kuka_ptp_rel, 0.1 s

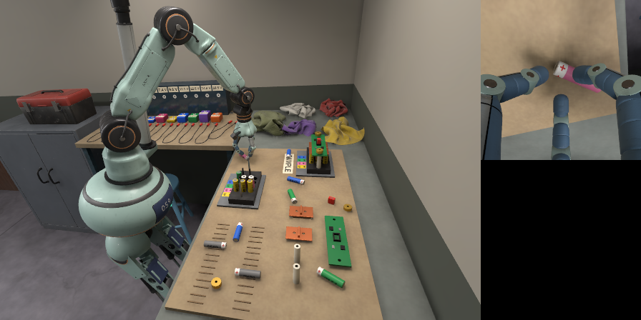R joints -39 28 113 -7 33 -87, 340 286 903, 0 1 -100, -66 75 1, 30, tips 0 -23 146, 20 11 146, -20 12 146. Torso joints 288. Base. Camera 570 -714 1455, -22 84 -50, 97 20 -9

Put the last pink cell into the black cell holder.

PTP_REL {A1 0.54, A2 1.44, A3 0.13, A4 -0.21, A5 -1.52, A6 -1.81}
GRIP(29.7)
